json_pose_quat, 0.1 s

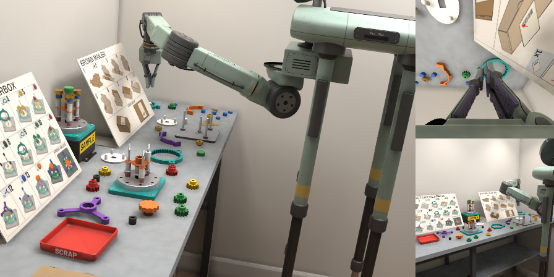R 743 -246 122, 3 -24 -97, 99 10 0, 3. Base. Camera 110 1742 600, 18 -93 -31, -97 -22 10
{"arm": {"position": [0.743, -0.246, 0.122], "rotation": [0.091, 0.664, 0.738, -0.079], "gripper": 0.003}, "base": [0.000, 0.000, 0.000]}

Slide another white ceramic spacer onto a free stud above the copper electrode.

{"arm": {"position": [0.751, -0.287, 0.106], "rotation": [0.065, 0.634, 0.769, -0.050], "gripper": 0.000}}
